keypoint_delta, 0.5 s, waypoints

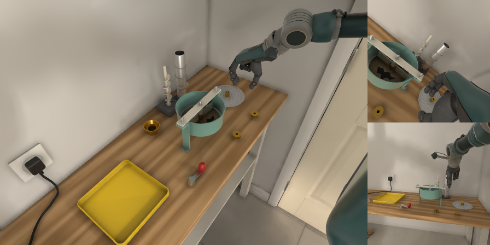R 171 462 628, -1 100 1, -80 -1 60, 38, tips 15 20 124, 23 73 126, 7 73 126, -10 40 66, -21 39 59. Base. Camera 640, -3 71 70, 100 4 0

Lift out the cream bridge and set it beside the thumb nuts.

R359505448497499501504499496t500500500i500499500m500499500r500500500l501500499 B500500500
